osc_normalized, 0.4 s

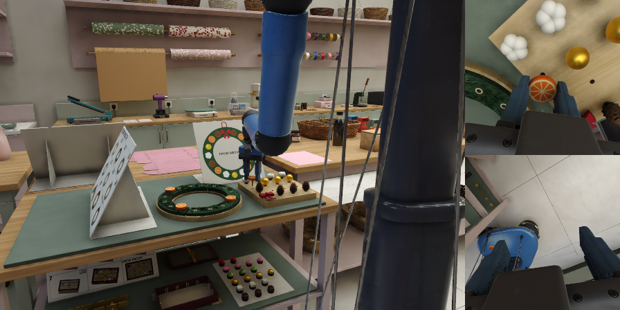R 554 -414 210, 0 0 -100, 0 -100 0, 94. L 502 230 84, 0 0 -100, -50 -87 0, 35. Base. Camera -683 404 466, 97 -8 -24, -9 -100 -1

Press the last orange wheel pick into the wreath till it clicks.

[0.000, 0.000, 0.000, 0.000, 0.000, 0.000, -1.00, 0.117, 0.428, 0.125, 0.000, -0.001, -0.013, 1.00, 0.000, 0.000, 0.000]
